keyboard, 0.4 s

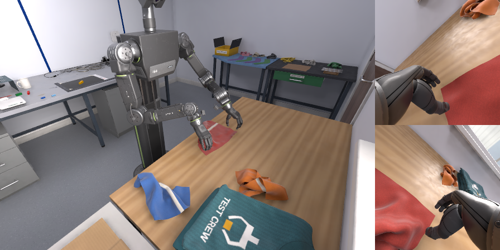R 75 588 722, 0 100 0, 62 0 -78, 46, tips 12 10 105, 18 69 105, 3 69 105, -11 70 102, -23 68 93. L 256 588 893, 0 100 0, -85 0 52, 46, tips 12 -10 105, 17 -68 105, 3 -69 105, -10 -69 102, -23 -70 92. Base. Camera 1412, -1 54 84, 100 3 0

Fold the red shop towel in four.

R> a1 f22 w2 L> f22 w1 e1
